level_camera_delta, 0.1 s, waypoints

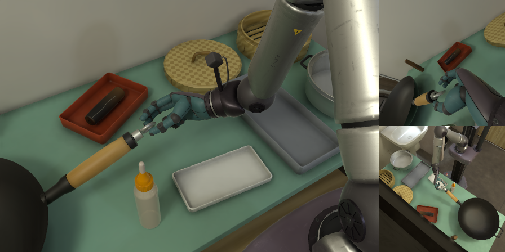R -81 573 527, -81 34 -48, -37 33 87, 42, tips 15 17 124, 23 75 126, 6 75 125, -10 40 66, -21 39 60. Base. Camera 1620, 0 74 67, 100 -1 0

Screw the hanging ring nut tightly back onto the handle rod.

R503500502553478532489t500505500i500493500m500493500r500501500l500500500 B500500500
